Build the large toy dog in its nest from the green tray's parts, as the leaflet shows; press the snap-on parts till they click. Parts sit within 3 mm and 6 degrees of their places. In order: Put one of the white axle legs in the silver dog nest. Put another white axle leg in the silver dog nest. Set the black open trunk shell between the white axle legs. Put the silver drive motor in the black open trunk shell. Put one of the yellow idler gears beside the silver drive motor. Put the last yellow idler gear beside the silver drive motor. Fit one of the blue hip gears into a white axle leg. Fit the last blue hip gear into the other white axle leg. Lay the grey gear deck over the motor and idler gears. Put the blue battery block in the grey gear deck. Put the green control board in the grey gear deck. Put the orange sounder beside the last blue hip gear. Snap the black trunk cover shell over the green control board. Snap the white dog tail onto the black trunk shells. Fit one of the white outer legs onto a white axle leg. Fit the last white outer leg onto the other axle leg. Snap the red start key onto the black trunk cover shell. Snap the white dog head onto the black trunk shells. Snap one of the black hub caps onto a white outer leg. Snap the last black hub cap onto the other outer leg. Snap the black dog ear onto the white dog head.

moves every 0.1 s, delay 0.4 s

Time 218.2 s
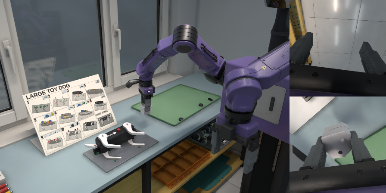C524 R496655560500600501463499593048e537552506 L557614399500600500560500420094e631531425

R494527495
R498519499
R499510500
hold
hold
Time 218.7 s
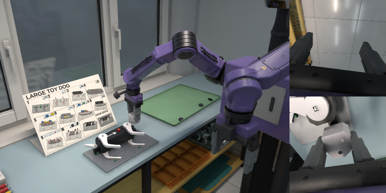C524 R484661546501600501440500580048e536557501 L557614399500600500560500420094e631531425

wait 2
R500501499
R500502498
R500504498
R500505498
R500506499
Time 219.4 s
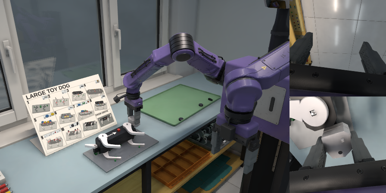C524 R483665545500600500440500580048e534559502 L557614399500600500560500420094e631531425

R500507500
R500507501
R500507501
R500507500
R500507500
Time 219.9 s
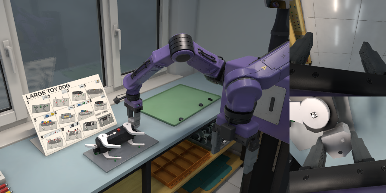C524 R483667545500600500440500580048e533560502 L557614399500600500560500420094e631531425

R500508500
R500509500
R500509500
R500509500
R500510500
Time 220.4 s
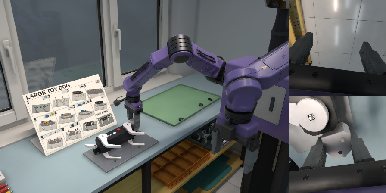C524 R483669545500600500440500580048e532561502 L557614399500600500560500420094e631531425

R500511500
R500510500
R499501500500500500500
hold
hold
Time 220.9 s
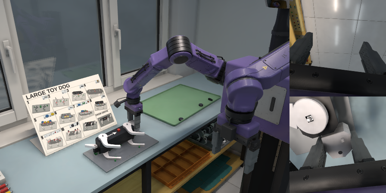C524 R483671545499600500440499580048e531562503 L557614399500600500560501420094e631531425

R500501500
hold
hold
R500501500500500500516
hold
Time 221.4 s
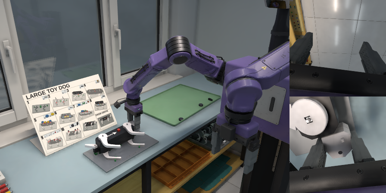C524 R483672545499600500440500580048e531562503 L557614399500600500560500420094e631531425

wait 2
R500499500
R500494500e500495499 L500495500e500494500
R500486500e500487499 L500486500e500486500
R500476500e501477499 L500476500e501478500
R501470500e502472500 L501469500e501474501
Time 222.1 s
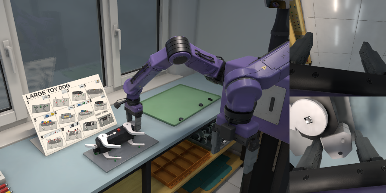C524 R483672545499600500439499580064e531562503 L557614399500600500560500420094e631531425

R501468500e502471500 L501468500e501473501
R501471500e501472500 L500471500e501473500
R500474500e500474500 L500474500e500474500
R500479500e498477501 L500479500e498475499
R500487500e497484501 L500487500e498481499
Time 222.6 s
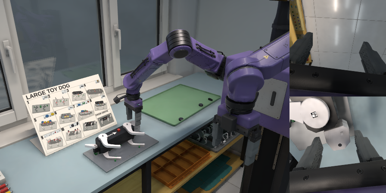C524 R483664545499600500440499580064e531556502 L557606399500600500560500420094e632525425

R500494500
hold
hold
hold
hold
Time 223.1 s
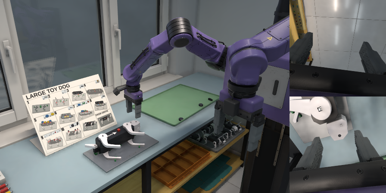C524 R483655545499600500439499580064e531545502 L557597399500600500560500420094e632514425

R504500503
R511500506500499500500
R527500516500498500500
R545499525500497500494e505485508
R562499535500496500500e505481513
R572500541500495500500e502481519
